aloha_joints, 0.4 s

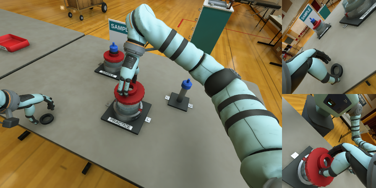R joints 83 52 -41 86 161 -134 -25, 518 -162 946, 8 -9 -99, -65 75 -12, 44, tips 13 10 105, 18 67 105, 3 67 106. L joints 57 41 -25 101 84 -95 34, 587 133 838, 0 0 -100, -75 66 0, 52, tips 13 -7 105, 18 -72 105, 4 -71 105. Torso joints 149. Base. Head -24 32. Camera 209 -36 1260, 61 -34 -71, -39 -91 10
[0.994, 0.716, -0.437, 1.767, 1.461, -1.661, 0.596, 0.64, 0.013, -0.007, 0.105, 0.018, -0.072, 0.105, 0.004, -0.071, 0.105, 1.453, 0.906, -0.717, 1.494, 2.804, -2.334, -0.433, 0.55, 0.013, 0.010, 0.105, 0.018, 0.067, 0.105, 0.003, 0.067, 0.106, 0.149, 0.000, 0.000, 0.000, -0.417, 0.559]

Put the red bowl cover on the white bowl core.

[0.994, 0.716, -0.437, 1.767, 1.461, -1.660, 0.596, 0.65, 0.013, -0.007, 0.105, 0.018, -0.072, 0.105, 0.004, -0.072, 0.105, 1.445, 0.902, -0.714, 1.494, 2.793, -2.331, -0.437, 0.36, 0.014, 0.029, 0.102, 0.017, 0.055, 0.103, 0.004, 0.060, 0.105, 0.149, 0.000, 0.000, 0.000, -0.416, 0.558]
